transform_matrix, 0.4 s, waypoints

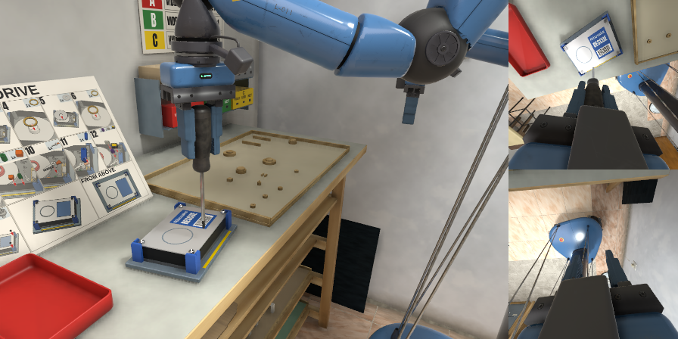R 222 -225 150, 1 0 -100, -5 -100 0, 45. L 548 374 198, 0 0 -100, -61 -80 0, 30. Base. Camera 300 830 360, 31 -88 -36, -94 -34 2
right matrix: 0.999 -0.054 0.008 0.222 -0.054 -0.999 0.000 -0.225 0.008 -0.001 -1.000 0.150; gripper: 0.045
left matrix: 0.795 -0.607 0.004 0.548 -0.607 -0.795 -0.003 0.374 0.005 -0.001 -1.000 0.198; gripper: 0.030
base: 0.000 0.000 0.000

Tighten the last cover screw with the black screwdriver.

right matrix: 0.999 -0.054 0.008 0.222 -0.054 -0.999 0.001 -0.225 0.008 -0.001 -1.000 0.150
left matrix: 0.996 0.092 0.004 0.548 0.092 -0.996 0.003 0.351 0.004 -0.003 -1.000 0.199; gripper: 0.000
